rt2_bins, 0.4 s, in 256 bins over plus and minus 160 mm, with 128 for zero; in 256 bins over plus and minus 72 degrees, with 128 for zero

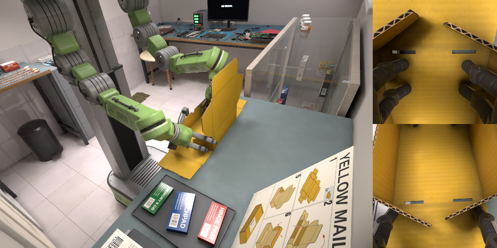R 563 -124 34, 2 67 -74, 100 -2 0, 126, tips 18 -76 145, 18 86 138, -18 61 150, -18 -61 150. L 568 71 18, 1 0 -100, 100 -2 1, 66, tips 19 41 147, 18 -41 146, -18 -40 146, -18 41 146. Base. Camera 895 -583 544, -48 63 -61, 83 54 -10

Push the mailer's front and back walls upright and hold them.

0 128 128 128 128 128 128 0 128 126 128 128 131 127 128 134 125 128 123 126 128 128 140 128 128 128 140 128 128 128 128 128 128 128 127 129 128 128 128 128 128 128
